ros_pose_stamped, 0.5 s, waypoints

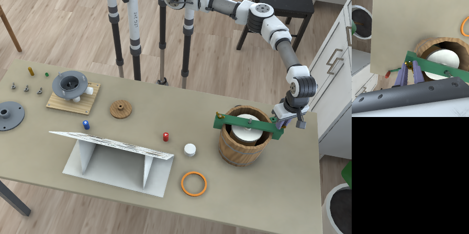R 899 66 239, 1 0 -100, -20 -98 0, 15. Base. Camera 1238 -642 1278, -45 31 -84, 51 86 4
pose: {position: {x: 0.8993, y: 0.0665, z: 0.2388}, orientation: {x: -0.995, y: 0.100, z: -0.003, w: 0.000}}
gripper: {position: 0.0149}
base: {forward: 0.0000, left: 0.0000, turn_left: 0.000}

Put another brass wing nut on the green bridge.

pose: {position: {x: 0.8994, y: 0.0662, z: 0.2306}, orientation: {x: -0.995, y: 0.101, z: -0.003, w: 0.001}}
gripper: {position: 0.0086}
base: {forward: 0.0000, left: 0.0002, turn_left: 0.000}
